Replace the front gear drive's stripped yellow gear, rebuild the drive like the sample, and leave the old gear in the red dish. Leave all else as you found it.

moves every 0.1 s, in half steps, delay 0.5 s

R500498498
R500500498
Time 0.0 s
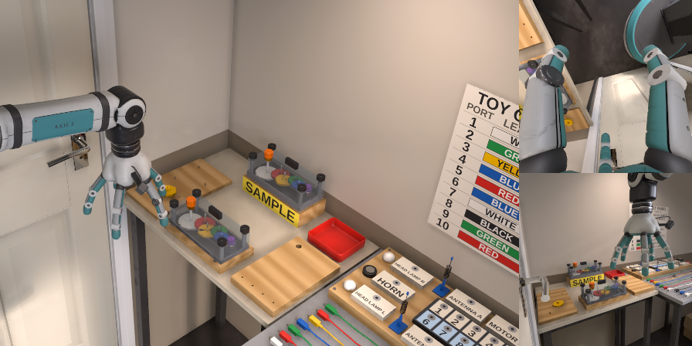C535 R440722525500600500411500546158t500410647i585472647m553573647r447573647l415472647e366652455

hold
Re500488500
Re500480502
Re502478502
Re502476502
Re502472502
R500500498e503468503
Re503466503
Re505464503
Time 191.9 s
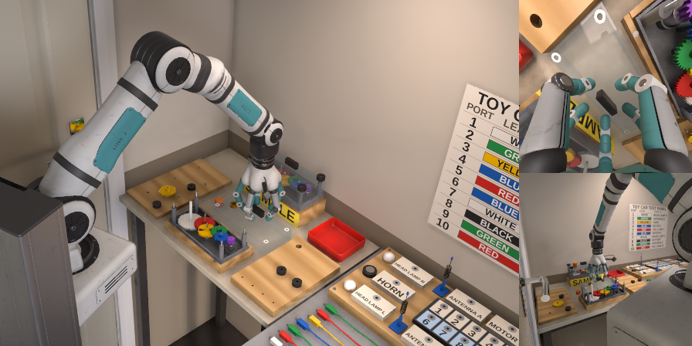C535 R515767585500600500432500574058t500462647i535489646m522530647r478530647l465489646e459638533

R492438492
R481444478
R470458468
R468476466
R473490473
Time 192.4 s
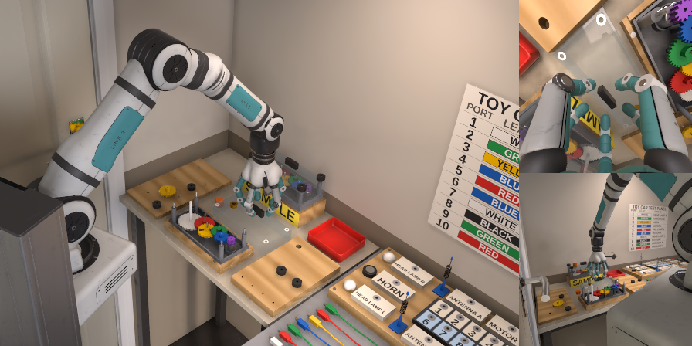C535 R516762585500600500432500574058t500463647i535489646m522530647r478530647l465489646e457635531

R486496485
hold
hold
hold
Rt500494502i510497503m504505502r497505502l491497503
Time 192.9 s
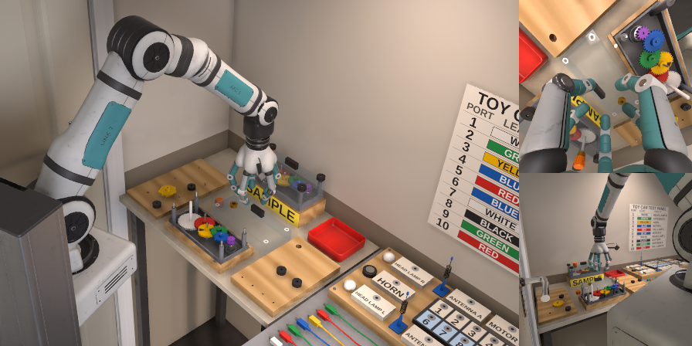C535 R509750579500600500432500574058t500463647i535489646m522530647r478530647l465489646e448626523

Rt500477505i530490505m514518505r487518505l473491504
Rt500463503i556482496m524533503r476533503l446482497
Rt500457498i560481485m526535498r476534498l439480486
Ri541487484m519526495r481526495l454485483
Rt500483496i520493489l477493487
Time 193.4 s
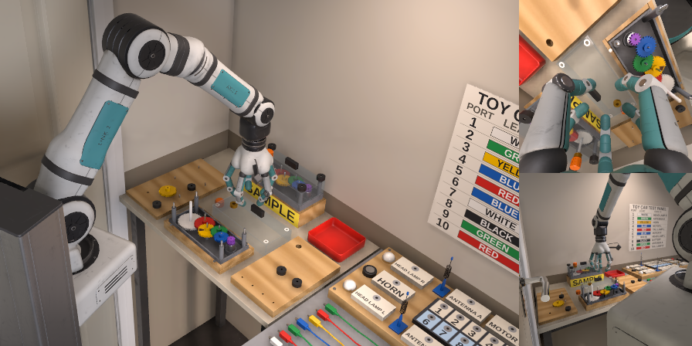C535 R508749578500600500432500574060t500462647i537488647m522531647r477531647l463488647e448626523

Ri512496491l488496491
Ri509497493l491497493
R500498498502498500500t500504499i507498494m500500499r500500499
R497494497t500510500m497497500r502497500
R494490493500496500500t500512500m495494500r504494500
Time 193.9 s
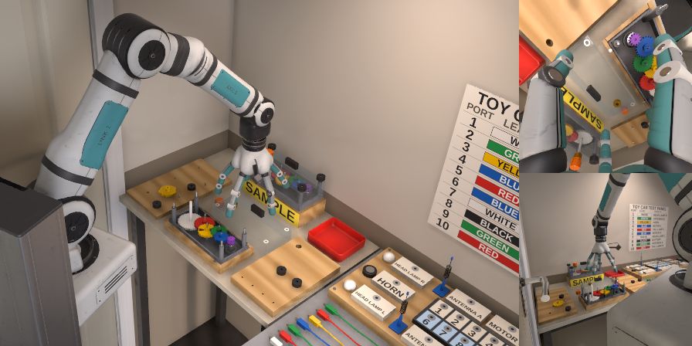C535 R508749578500600500432500574158t500413648i603467637m552571648r449570648l396466636e448626523

R494488491500490500500t500510500m494492500r506492500
R493490489500486500500t500507500m494492500r506492500
R491494488500486500500t500505499m494492499r506492499
R491496488500484500500t500504500m494491500r506492500
R491496488500482500500t500504500m494491500r506491500
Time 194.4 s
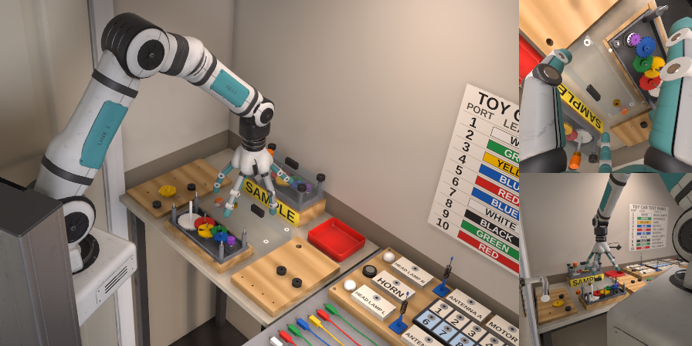C535 R508749577500600500431500572151t500419647i612464630m550569647r450569647l389464631e448625522

R491498488500482500500t500506500m494491500r507491500
R491500488500484500500t500507500m493491500r507491500
R491498488500484500500t500507500m493491500r507491500
R491498488500484500500t500507500m493491500r507491500
R489500486500482500500t500508500m493490500r507491500
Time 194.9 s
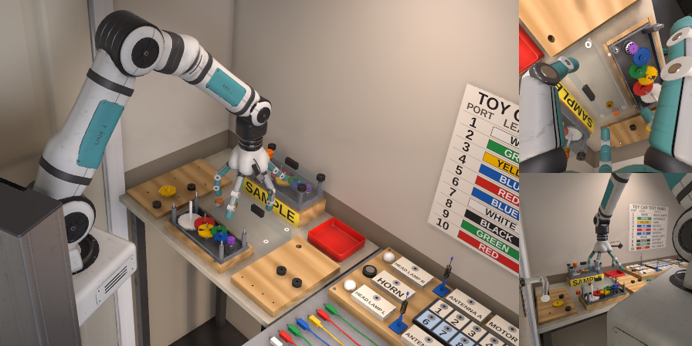C535 R506747575500600500421500561123t500429647i612464629m540555647r459556647l389464631e445623520

R489500486500482500500t500508500m493490500r507491500
R491500488500484500500t500508500m493490500r507490500
R491502488500484500500t500509500m493490500r507490500
R491500488500482500500t500510500m493490500r507490500
R491500488500482500500t500511500m493491500r507490500
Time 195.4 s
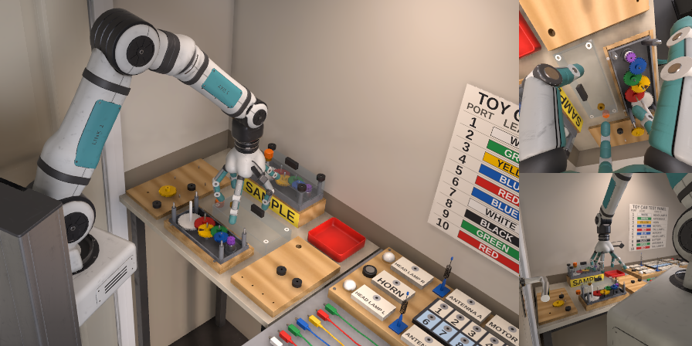C535 R504747572500600500413500549096t500439647i612464629m531543647r469544647l389464631e444622518

R491502488500484500500t500511500m497495500r503495500
R491502488500484500500t500511500m497496500r503496500
R491502488500484500500t500511500
R491502488500484500500t500502499m498497499r502497499
R491502488500482500500t500508497i497501503m495493497r505493497l501500500
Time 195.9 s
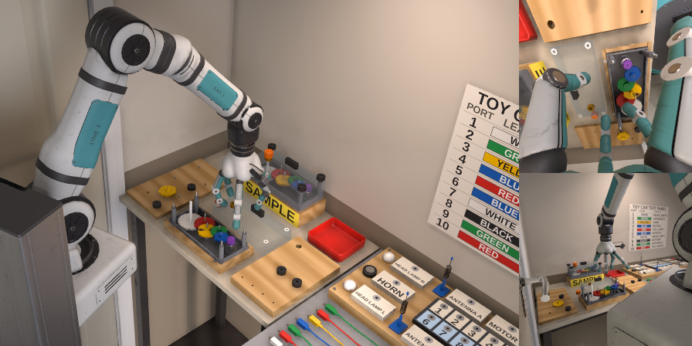C535 R501748569500600500406500533064t500453647i612464629m521529647r479530647l389464631e442620517

R491502488500482500500t500503500i501500500m500501500r500500499l499500498
R491504488500484500500t500504499i500500501m499498499r502498499l498500498
R491504488500484500500t500509497i497501503m496494497r504494497l499500499
R493504487500482500500t500500501i500500499m502502501r498502501l498499498
R491504488500482500500t500498502
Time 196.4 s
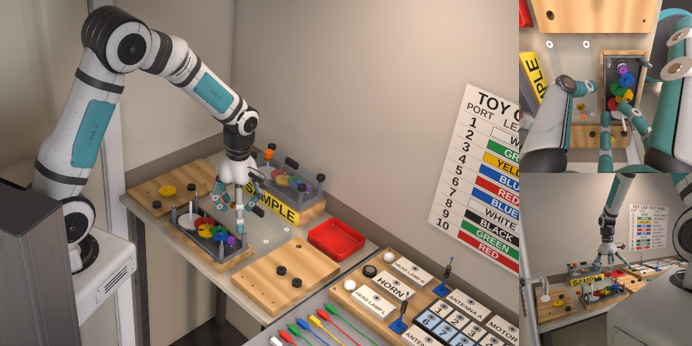C535 R499749566500600500401500516043t500467646i612464630m516522646r484523646l389464631e441619515

R492506490500484500500i502499498l495498495
R492506490500484500500i504499496
R491504488500482500500i504499496
R491504488500482500500l497499498
R493506489500484500500i503499497
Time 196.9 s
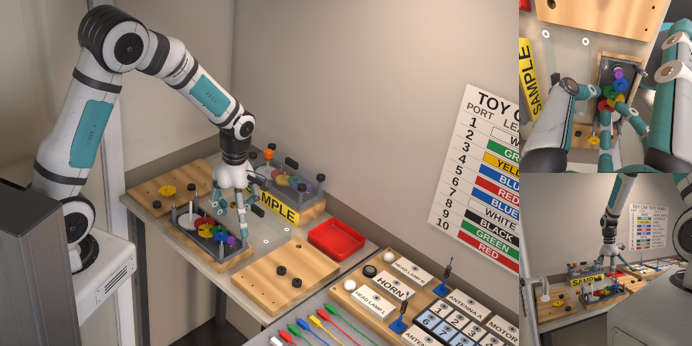C535 R497750563500600500400500501035t500473645i611464631m515520645r485520645l392465634e440619514

R494508491500484500500l496499496
R493508489500482500500l497499497
R492508490500482500500
R494508491500484500500
R494508491500484500500i502499498
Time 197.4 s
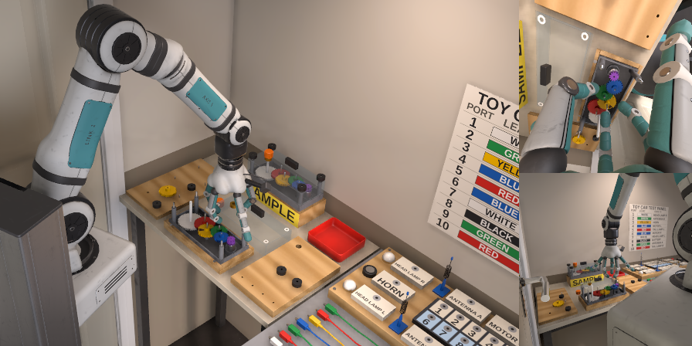C535 R494752560500600500401500483043t500470647i611464631m518524647r483524646l390464632e439618513

R494510491500482500500
R494512491500480500500
R494516493500480502500i500500499
R497528495502484500500
R497540495502488500500
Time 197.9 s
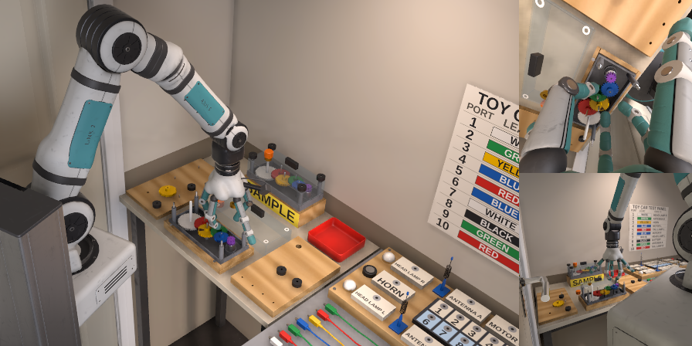C535 R493755558500600500405500469043t500470647i612464630m518524647r482524646l387463629e439618513

R497542497500494500500
R500536498i502499498
R500522498i502499498
hold
Ri504499496
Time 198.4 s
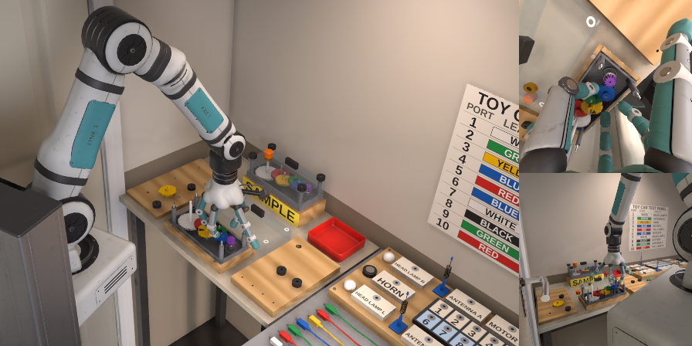C535 R492761557500600500412500453043t500470647i610464632m518524647r482524646l387463629e441619514

hold
hold
Ri502499498
hold
hold
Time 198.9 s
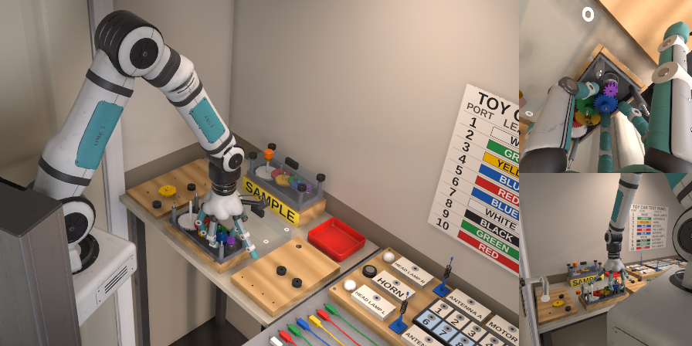C535 R491768556500600500412500452043t500470647i609465633m518524647r482524646l387463629e446622518

Rt500503500i504499496m498497500r502498500
Rt500505500m497496500r503497500
Rt500505500m497496500r503496500
Rt500505500m496496500r503496500
Rt500504500r503496500
Rt500504499m498497499r502498499l501500501
Rt500508496i501499499m496494496r504495497l505502504
Rt500511494i498501502m494491494r506492495l506502505
Ri495502504m494492495l506502505
Rt500511494i494502505m494491495r505492495l506502505
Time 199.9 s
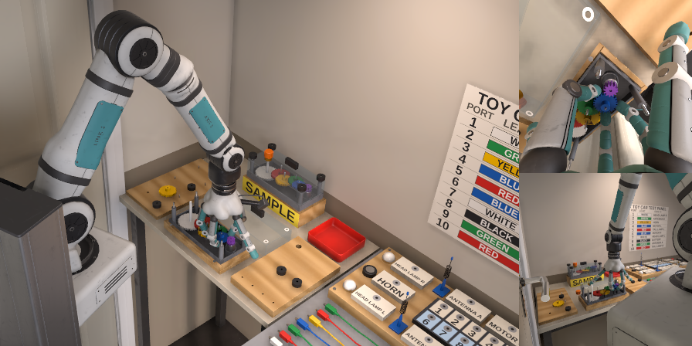C535 R491768556500600500412500452033t500476647i609465633m515520647r485520647l387463629e446622518

Ri494502504l506502505
Ri495501504l506502504
Rl506502504
Ri495501503l506502504
R500490498i498501501l507502504
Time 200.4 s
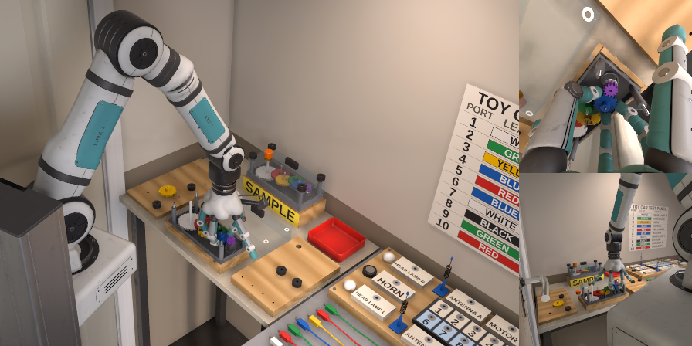C535 R491768556500600500412500452029t500478646i605466637m513518646r487519646l394466635e446622518

R500474498i499501501l507502504
R500458498i498501501l506502503
R501450496500502500500l505502503
R511446483500512500500i499500500
R526442461500534500500i498500501
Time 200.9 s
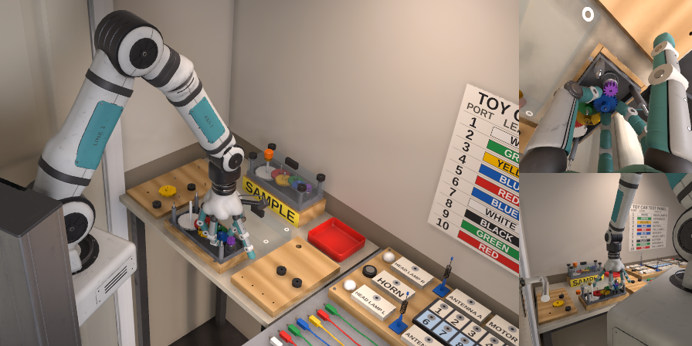C535 R492767556500600500412500452029t500478646i597468641m513518646r487519645l403469641e445622518

R541450437500552500500i497501501
R554472420500560500500
R560496413500564502500
R564516410498566500500i496501502
R560534413498566500500
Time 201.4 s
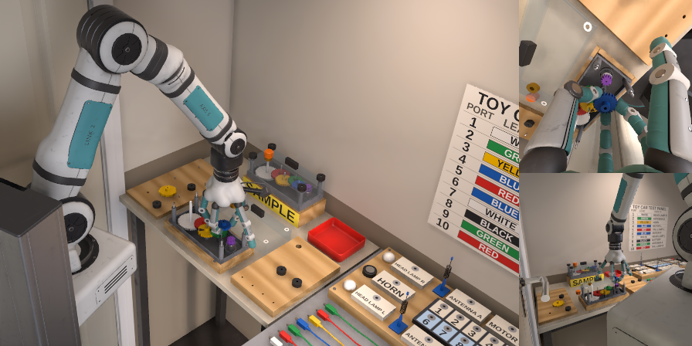C535 R493755554500600500409500458029t500478646i596469642m513518646r487519645l410471645e440618512

R554552420498566500500
R545566435498560498500
R529574457500552498500
R517570476500538498500
R506554488498518498500
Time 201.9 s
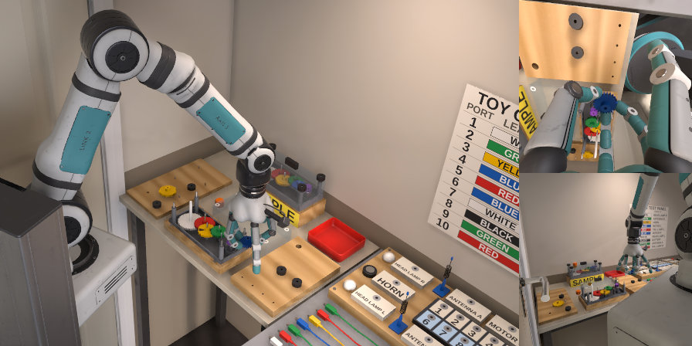C535 R509753532499600500401499517029t500478646i591470644m513518646r487519645l411471645e442617504

R499532496
R498512500500500498500
hold
hold
hold
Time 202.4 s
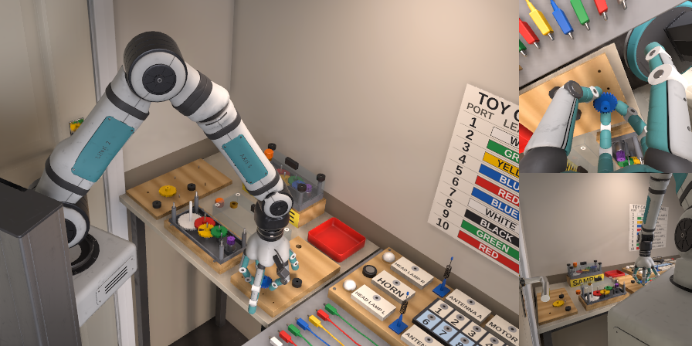C535 R518771519499600500420499560029t500478646i589471645m513518646r487519645l411471645e459625502

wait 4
Rt500506497m496495497r503496498
Rt500501500m500499500r500499500
Rt500499500m500501500r500501500
Rm501501500r500501500
Rt500499500r500501500
Rm501501500r499501500
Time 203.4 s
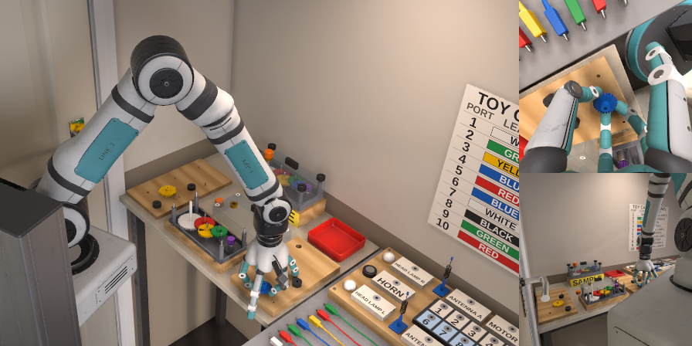C535 R518774519500600500420500561029t500478646i589471645m513518646r487519645l411471645e462627503

Rt500496500m502503500r497503500
Rt500491500i512496494m504506500r495506500l489496493
Rt500492500i513496492m504506500l487496492
Ri513496492l485495491
Ri507498495l486495490
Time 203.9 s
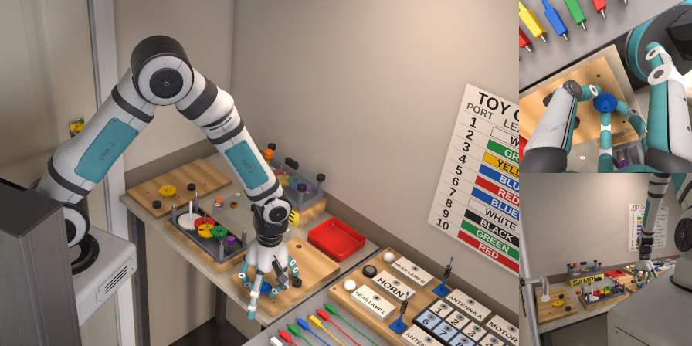C535 R518774519500600500420500561033t500476646i589471645m515520646r486521646l411471645e462627503

Ri513496489l490497492
R498498498i511497491
Ri507498494l496499496
R498490500i504499496
R498472500
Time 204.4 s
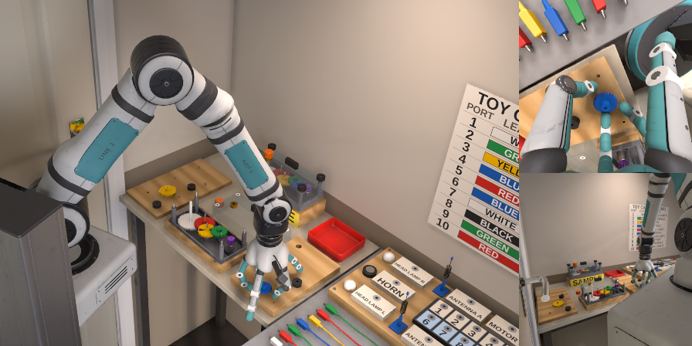C535 R518774519500600500420500561048t500467646i601467639m519526646r481526646l396466637e462627503

R495452505500510500500l498499498
R487434517500530500500i503499497l498499498
R475430534500548500500i502499498
R461440556500566500500i503499497l496499496
R453458572500574500500
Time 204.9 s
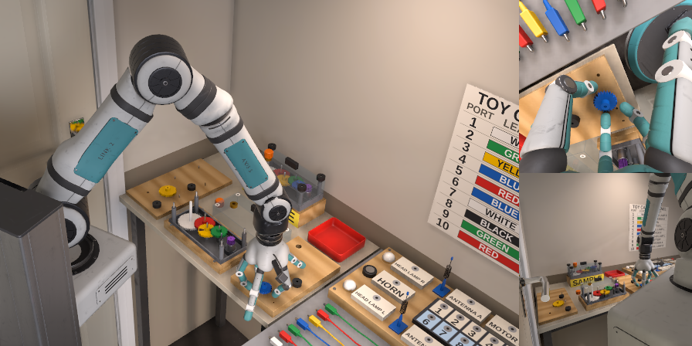C535 R518771519500600500420500561049t500467646i611464631m519526647r481527646l391465632e460626503

R450474579500576500500
R450486579502576502500l498499498
R450494579502576502500
R450502579500576502500
R450510579500574500500l496499496
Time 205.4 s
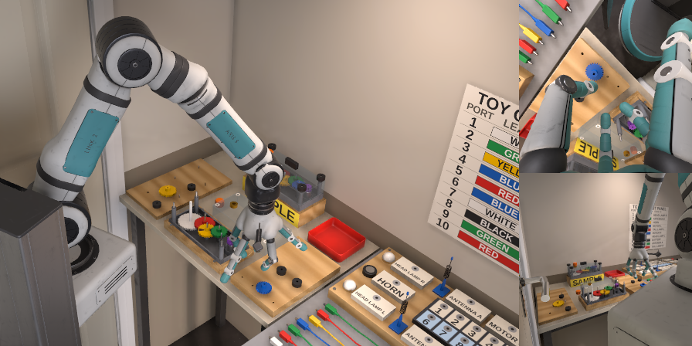C535 R512756529501600500453500588049t500467646i611464631m519526647r481527646l390465632e448619503

R453518574502570500500
R461526562502556502500
R471534543502540502500
R486544521502520500500
R497546505
